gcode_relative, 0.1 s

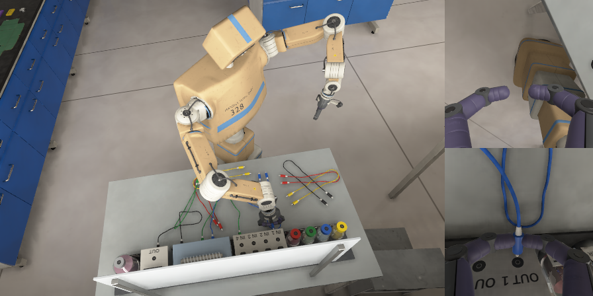R 466 -293 40, 20 1 -98, 68 72 15, 6, tips 0 -12 129, 0 10 130. L 337 294 171, -13 -3 -99, 24 -97 0, 21, tips 0 19 130, 0 -19 131. Base. Camera 636 -688 1312, -41 38 -83, 77 63 -9

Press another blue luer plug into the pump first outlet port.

T1 G91 G1 X1.4 Y-1.0 Z0.0 A1.2 B1.1 C0.4 S0.0
T2 G91 G1 X0.0 Y0.0 Z0.0 A0.0 B0.0 C0.0 S21.6
